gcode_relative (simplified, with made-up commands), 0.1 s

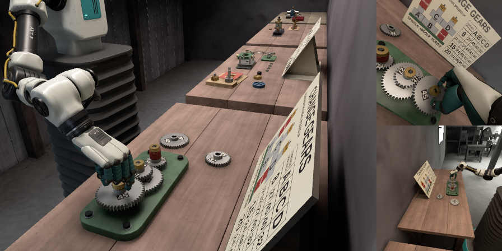R 548 -444 950, 0 0 -100, 98 21 0, 24, tips 15 20 124, 15 74 126, 6 43 74, -10 41 65, -21 39 60. Base. Camera 978 -829 1354, -47 77 -44, 86 51 -3

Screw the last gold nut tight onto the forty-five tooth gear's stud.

G91 G1 X0.0 Y0.0 Z0.0 A0.0 B0.0 C0.0 S23.7
